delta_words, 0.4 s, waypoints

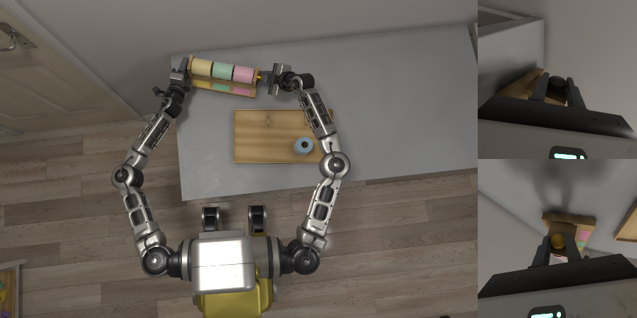R 85 1034 487, -57 70 42, -18 40 -90, 27. L -213 1038 546, 18 27 95, 5 -96 26, 33. Base. Camera 1905, -1 99 16, 100 1 0

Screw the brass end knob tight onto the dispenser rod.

R left 1 down 1 tipaway 1 open 15 L right 1 tipaway 0 close 33 B500500500
